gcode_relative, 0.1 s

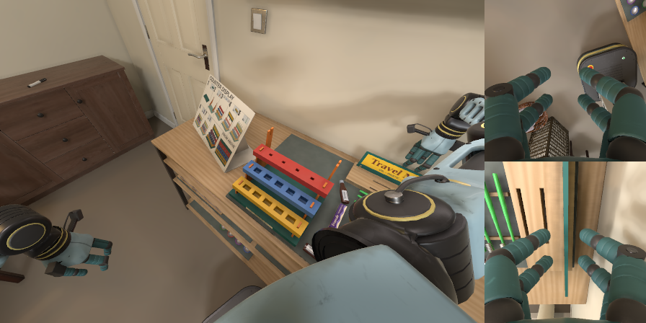R 126 -798 153, 1 0 -100, 27 -96 0, 32, tips 19 -24 131, 19 24 131, -19 24 131, -19 -24 131. L 425 219 107, -1 1 -100, -33 -94 -1, 31, tips 19 23 131, 19 -24 131, -19 -24 131, -19 24 131. Base. Head -33 48. Camera 118 -46 626, 56 -37 -74, -55 -83 0

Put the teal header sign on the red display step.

T1 G91 G1 X0.0 Y-0.2 Z-5.0 A0.0 B0.0 C0.0 S30.9
T1 M100 (thumb) 0.0 1.3 0.0
T1 M100 (index) 0.0 -1.3 -0.2
T1 M100 (middle) 0.0 -2.0 0.0
T1 M100 (ring) 0.0 2.0 0.0
T2 G91 G1 X0.0 Y0.0 Z0.0 A0.0 B0.0 C0.0 S31.4
